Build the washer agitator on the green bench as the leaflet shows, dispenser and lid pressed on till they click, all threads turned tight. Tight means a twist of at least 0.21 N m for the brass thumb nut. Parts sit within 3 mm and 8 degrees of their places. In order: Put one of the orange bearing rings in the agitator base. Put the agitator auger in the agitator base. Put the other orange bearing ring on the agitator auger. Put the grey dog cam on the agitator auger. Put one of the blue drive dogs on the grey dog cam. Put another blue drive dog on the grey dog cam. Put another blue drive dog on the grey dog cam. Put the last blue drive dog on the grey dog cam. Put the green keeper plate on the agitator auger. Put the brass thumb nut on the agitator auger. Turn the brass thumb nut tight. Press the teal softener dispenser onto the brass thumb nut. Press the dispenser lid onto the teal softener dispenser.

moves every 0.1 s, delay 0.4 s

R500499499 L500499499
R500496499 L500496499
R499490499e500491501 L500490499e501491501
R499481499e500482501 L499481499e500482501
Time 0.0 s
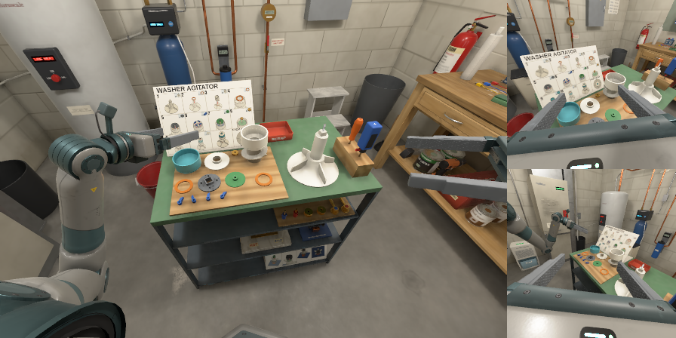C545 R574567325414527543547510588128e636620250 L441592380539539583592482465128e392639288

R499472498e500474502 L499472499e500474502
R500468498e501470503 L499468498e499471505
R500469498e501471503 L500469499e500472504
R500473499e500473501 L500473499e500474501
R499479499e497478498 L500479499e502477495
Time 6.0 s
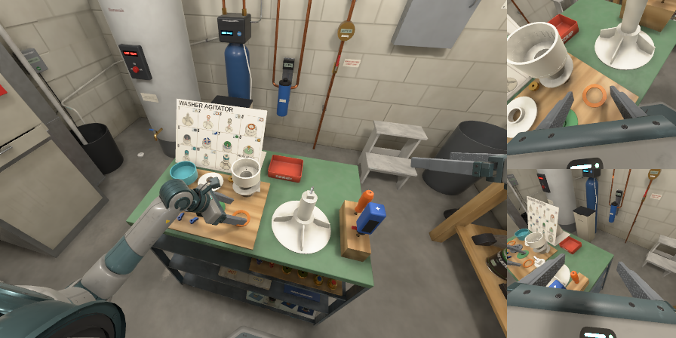C545 R615589347474560575596513523128e647610239 L484661354554578532551500414090e395645277

hold
hold
hold
hold
hold
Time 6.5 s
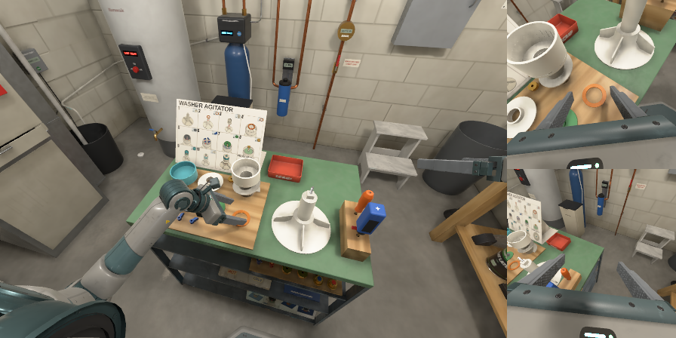C545 R620591347482563575598511514128e648609238 L484661354554578532551500414090e395645277

R498498499 L499498499
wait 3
L501502499
L503506499
L506514499
L508520500
L508522502
L507519503
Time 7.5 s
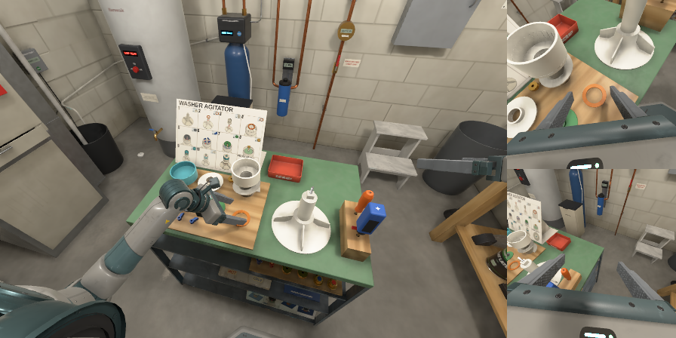C545 R620591347482563575598511514128e648609239 L484661354554578532551500414090e395645277

L505514502
L503508501
L500504500
hold
L499500499
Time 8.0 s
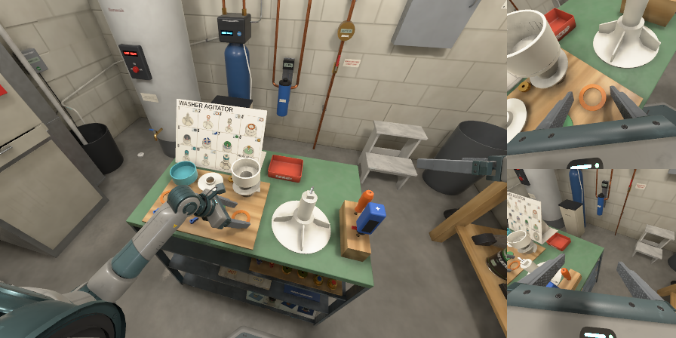C545 R620591347482563575598511514128e648609239 L488669355554578532551500414090e398647275

hold
L499499499500500500460
L499499499500500500460
L499499499500500500460
L499499499500500500490
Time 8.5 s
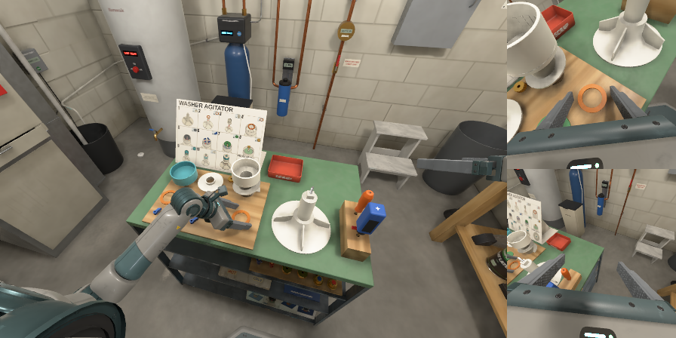C545 R620591347482563575598511514128e648609239 L488671355554578532551500414090e398647274

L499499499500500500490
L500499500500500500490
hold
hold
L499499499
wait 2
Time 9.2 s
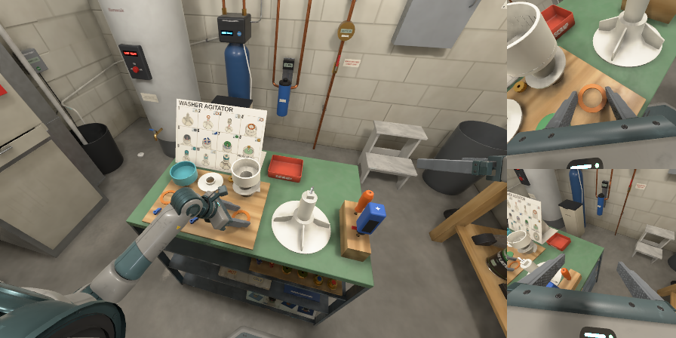C545 R620591347482563575598511514128e648609239 L489671355554578532551500414068e399647275

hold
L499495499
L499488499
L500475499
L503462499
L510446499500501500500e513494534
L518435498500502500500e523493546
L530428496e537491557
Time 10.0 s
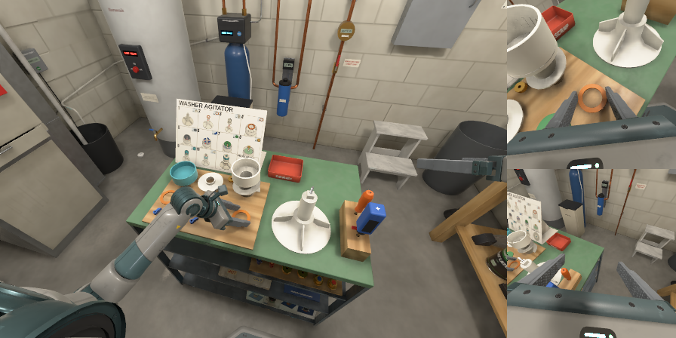C545 R620591347482563575598511514128e648609239 L488669355554578532551500414068e398647276

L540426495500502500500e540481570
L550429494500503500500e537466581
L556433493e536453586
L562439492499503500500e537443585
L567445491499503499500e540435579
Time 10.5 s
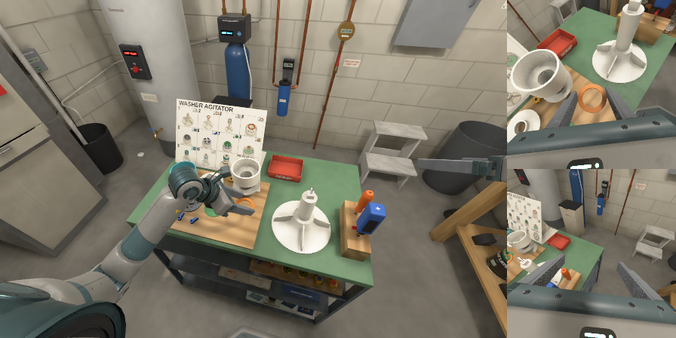C545 R620591347482563575598511514128e648609239 L496644355554578532550500414068e409643296

L569454491e543435568
L569464491500502499500e547444552
L560480492500502499500e543459534
L549493493e536478518
L531504495
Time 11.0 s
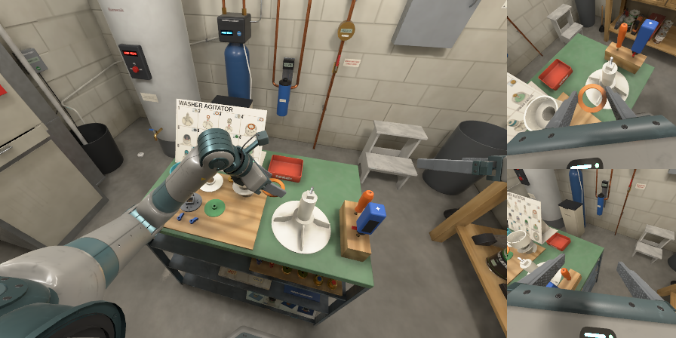C545 R620591347482563575598511514128e648608238 L522617352554578530547501412068e425619331

L516508497
hold
L501503499
hold
L500500499
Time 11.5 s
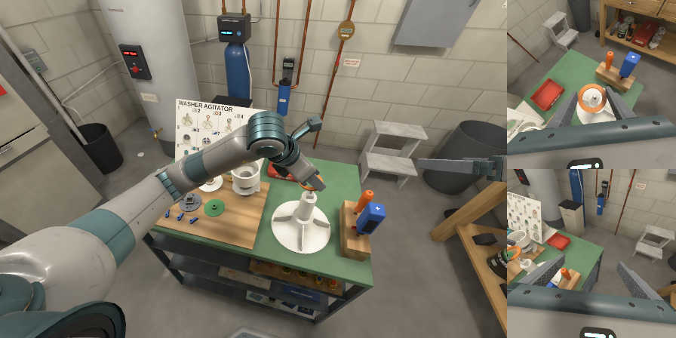C545 R620591347482563575598511514128e647608239 L543611350555578529546501411068e439609340

hold
hold
L498501499
L499503499
L499510499
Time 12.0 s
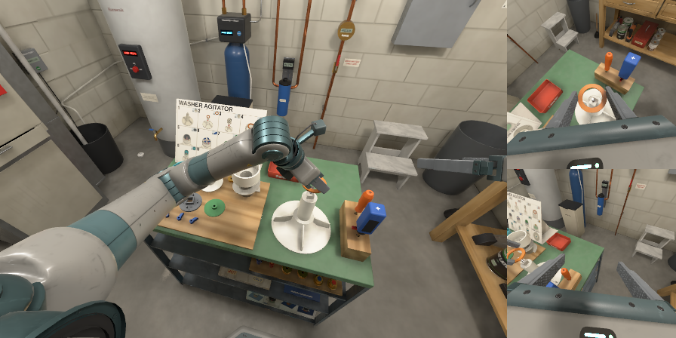C545 R620591347482563575598511514128e648608238 L545613350556578529546500411068e439610339

L499517499
L499524499
L499528499
L498527499
L498524499
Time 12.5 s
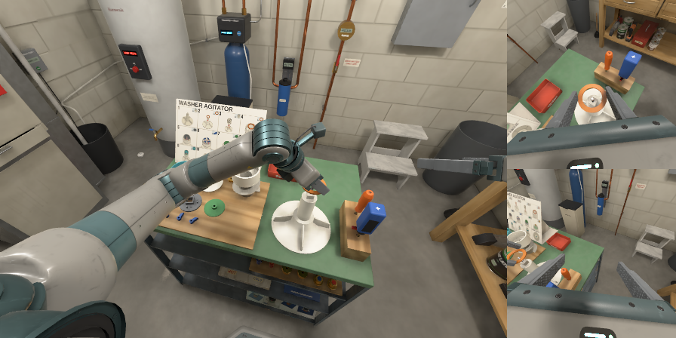C545 R620591347482563575598511514128e648608238 L545616350555578529546500411068e438612338

L498519499
L499517499
L499519499
L499523499
L499528499
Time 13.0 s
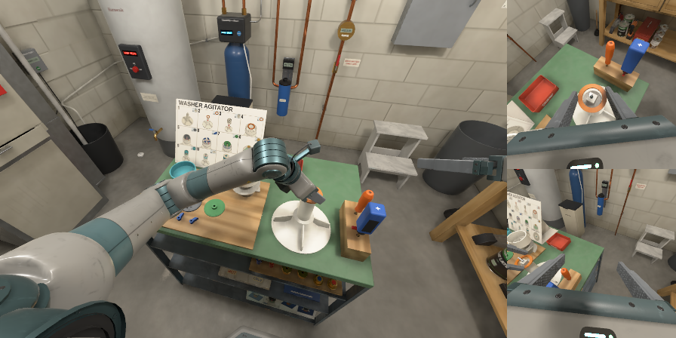C545 R620591347482563575598511514128e648608238 L545627350556578529546500411068e434618333

L499531499
L498533499
L498534499
L498532499500500500500
L499529499
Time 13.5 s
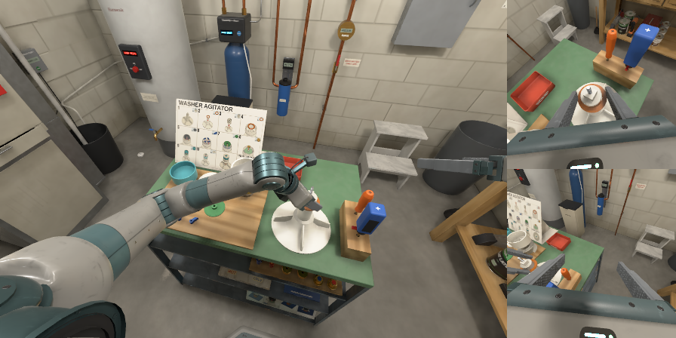C545 R620591347482563575598511514128e648608238 L545638350556578528546500411068e431623329

L499524499
L499518499
L499513499
L499508499
hold
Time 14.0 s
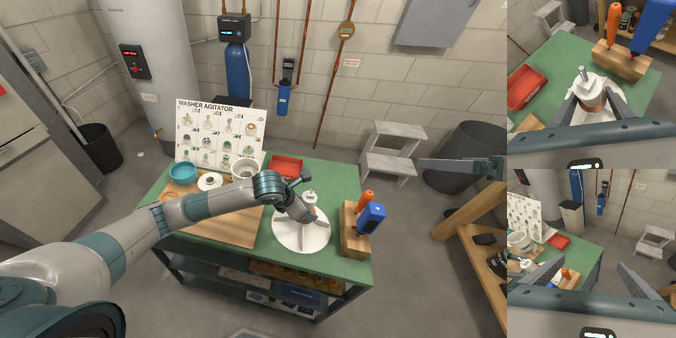C545 R620591347482563575598511514128e648608239 L545652350555578529545500411068e428629323

hold
hold
L498499499500500500516
hold
hold
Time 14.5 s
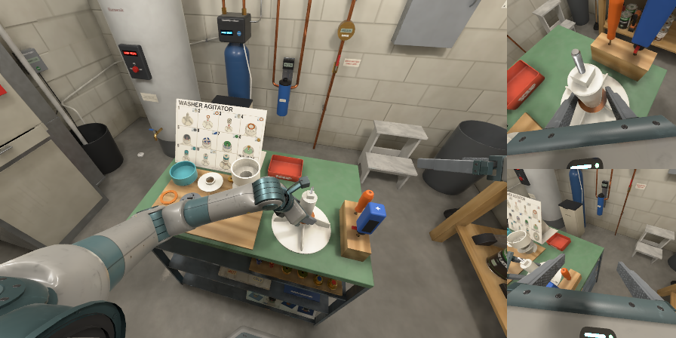C545 R620591347482563575598511514128e648608238 L545656350556578528546500411068e427630321

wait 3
L498496499
L496493498
L492486496
L489480494
L485472492
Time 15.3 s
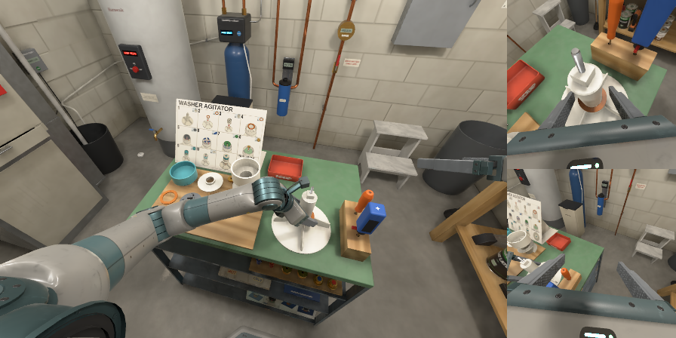C545 R620591347482563575598511514128e648608239 L545655349555578528546500411084e427630322

L481466490
L474461487500498500500
L466460487500496500500
L454463496500493501500
L445468510500490501540
